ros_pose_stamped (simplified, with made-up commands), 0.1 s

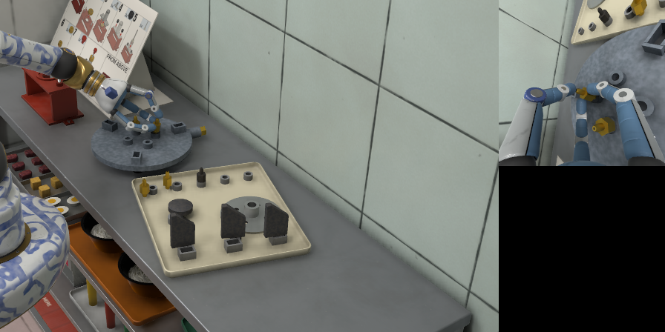R 600 189 80, 51 -71 -48, -34 35 -87, 20, tips 0 -19 145, 15 8 146, -16 8 145. Base. Camera -469 -1195 1040, 60 60 -53, 72 -69 4
pose: {position: {x: 0.5995, y: 0.1890, z: 0.0801}, orientation: {x: -0.293, y: 0.810, z: -0.490, w: 0.136}}
gripper: {position: 0.0201}
thumb: {thumb_x: 0.0000, thumb_y: -0.0191, thumb_z: 0.1451}
index: {index_x: 0.0154, index_y: 0.0084, index_z: 0.1456}
middle: {middle_x: -0.0155, middle_y: 0.0082, middle_z: 0.1451}
base: {forward: 0.0000, left: 0.0000, turn_left: 0.000}

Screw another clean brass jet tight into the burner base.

pose: {position: {x: 0.5996, y: 0.1889, z: 0.0803}, orientation: {x: -0.294, y: 0.814, z: -0.483, w: 0.134}}
gripper: {position: 0.0236}
thumb: {thumb_x: 0.0000, thumb_y: -0.0208, thumb_z: 0.1450}
index: {index_x: 0.0171, index_y: 0.0093, index_z: 0.1456}
middle: {middle_x: -0.0172, middle_y: 0.0092, middle_z: 0.1451}
